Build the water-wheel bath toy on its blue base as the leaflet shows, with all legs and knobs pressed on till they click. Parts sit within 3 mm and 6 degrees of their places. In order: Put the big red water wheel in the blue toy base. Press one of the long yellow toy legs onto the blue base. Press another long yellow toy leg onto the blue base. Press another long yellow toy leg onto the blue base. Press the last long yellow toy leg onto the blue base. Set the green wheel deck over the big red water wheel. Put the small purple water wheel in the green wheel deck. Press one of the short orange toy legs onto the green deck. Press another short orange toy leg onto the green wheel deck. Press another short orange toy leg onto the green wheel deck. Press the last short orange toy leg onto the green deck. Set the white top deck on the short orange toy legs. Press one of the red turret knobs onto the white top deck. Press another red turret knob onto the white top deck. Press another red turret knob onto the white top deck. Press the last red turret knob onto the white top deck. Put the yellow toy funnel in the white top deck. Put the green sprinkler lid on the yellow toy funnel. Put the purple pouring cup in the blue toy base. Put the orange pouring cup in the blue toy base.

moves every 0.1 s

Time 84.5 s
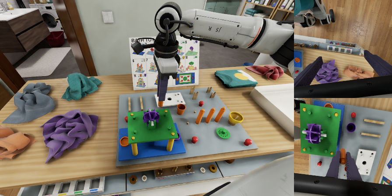C543 R510586342500600500486500599017e584529322 L398545253500600500409500458128e375511190 E476543

R458480487
R461482479e467485506
R464486473
R469490469
R474496470
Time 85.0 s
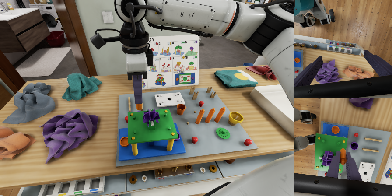C543 R491578328500600500486500599017e566522325 L398545253500600500409500458128e376511190 E476543

R483505479
R492512490
R498510497
R500504499
hold
hold
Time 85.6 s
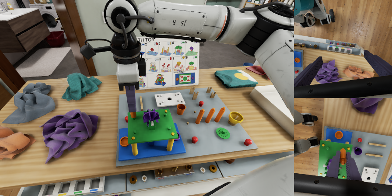C543 R487582324500600500486500599017e562523325 L398545253500600500409500458128e375511190 E476543

R500502501
R501505502
R501507501
R500508500
R500508500
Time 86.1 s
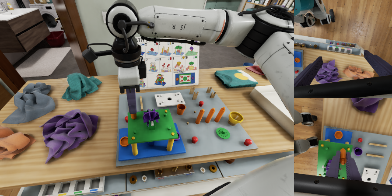C543 R487585324500600500486500599017e562524326 L398545253500600500409500458128e375512190 E476543

R500508500
R500509500
R500510500
R500510500
hold
hold
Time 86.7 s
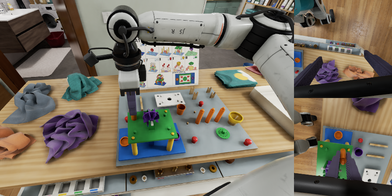C543 R487587325500600500486500599017e562525326 L398545253500600500409500458128e375512190 E476543

R500506500500500500513
R500502500
R500501500
hold
hold
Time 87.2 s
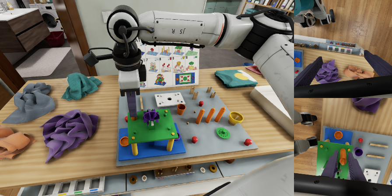C543 R487587324500600500486500599030e562525326 L398545253500600500409500458128e375511190 E476543

hold
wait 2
R500483500
R501466500
R506460501
R514463503
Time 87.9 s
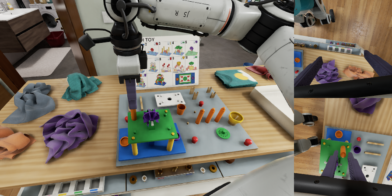C543 R488577324500600500486500599030e563520325 L398545253500600500409500458128e376511190 E476543

R526476507
R536491509e532497494
R541506510
R543516511500500499500
R543522511
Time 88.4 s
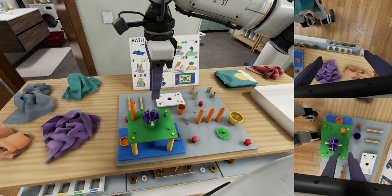C543 R508572330500600500486500599030e581521321 L398545253500600500409500458128e375512190 E476543

R542523511
R542523510
R542523510
R542523511
R542523511500500499504
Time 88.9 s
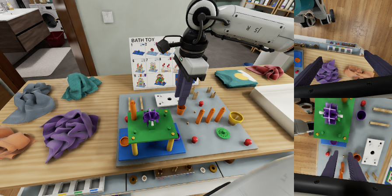C543 R531585336500600500486500599030e602530313 L398545253500600500409500458128e375512190 E476543

R542523511
R542523510
R541522510
R537521509
R528520507
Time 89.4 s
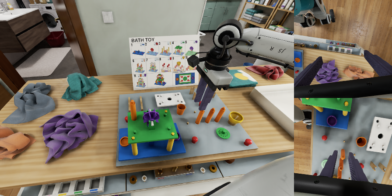C543 R552596341500600500486500599034e616536300 L398545253500600500409500458128e375512190 E476543

R518517504
R508510502
hold
hold
hold
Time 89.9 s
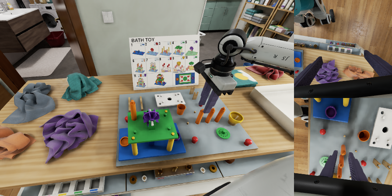C543 R559602343500600500486500599034e618537297 L398545253500600500409500458128e375511190 E476543

R500518501
R499534501
R500535500500500501500e500503501
R500526501500500501500e500501501
R500514500e499501501
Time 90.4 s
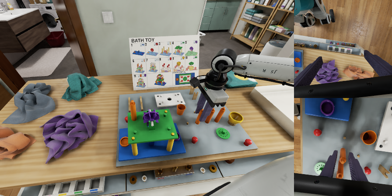C543 R559616343500600500486500599034e618539298 L398545253500600500409500458128e375512190 E476543

hold
R500500500
R500500500500500500466
hold
hold
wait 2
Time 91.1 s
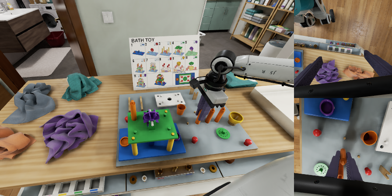C543 R559617343500600500486500599018e618539298 L398545253500600500409500458128e375512190 E476543

hold
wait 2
R500485500
R497470499
R487466493
R477467486
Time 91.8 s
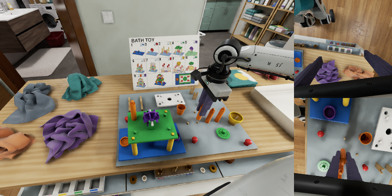C543 R556607342500600500486500599018e617538298 L398545253500600500409500458128e375512190 E476543

R469471482
R464475479
R464477476e482490518
R465477474e482488517
R467476472e482487516
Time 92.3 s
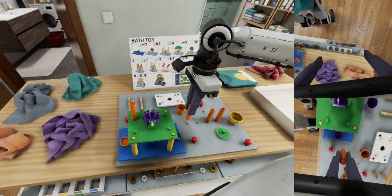C543 R539594331500600500486500599018e609533307 L398545253500600500409500458128e375512190 E476543

R468476471
R470475470
R471475469
R469475471
R466477475
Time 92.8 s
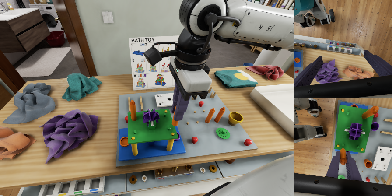C543 R520578313500600501486499599018e594525316 L398545253500600500409500458128e375512190 E476543

R461479481
R457482488e456480512
R455488498
R455497505
R463512507
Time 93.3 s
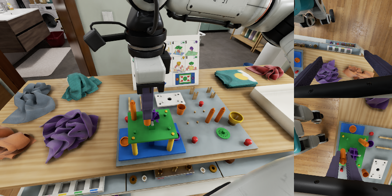C543 R497570308501600500486501599018e569516323 L398545253500600500409500458128e376511190 E476543

R473524507
R486527504
R496524502
R500514501
hold
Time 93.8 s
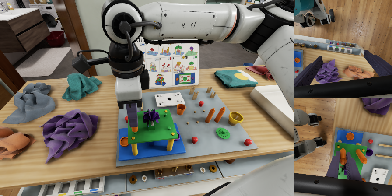C543 R489582309500600500486500599018e562521325 L398545253500600500409500458128e375511190 E476543

R500501500
hold
hold
R500502500
R500504500
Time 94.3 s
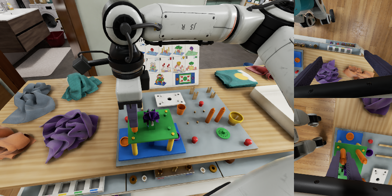C543 R489582309500600500486500599018e562521325 L398545253500600500409500458128e375512190 E476543

R500507500
R500508500
R500509500
R500509500
R500509500
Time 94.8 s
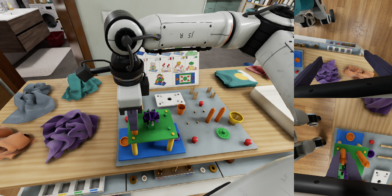C543 R489586309500600500486500599018e562523325 L398545253500600500409500458128e375512190 E476543

R500510500
hold
hold
R500505500500501500512
R500501500
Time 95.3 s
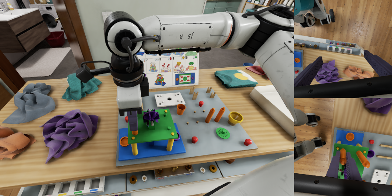C543 R489587310500600501487499599018e562523326 L398545253500600500409500458128e375512190 E476543

hold
R500501501
hold
hold
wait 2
R500482500e502489498
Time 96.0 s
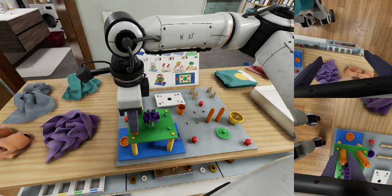C543 R489587309500600501487500599030e562524325 L398545253500600500409500458128e375511190 E476543

R501464500e502481496
R508456503e507479494
R517459507
R530472513
R541487517499499500500
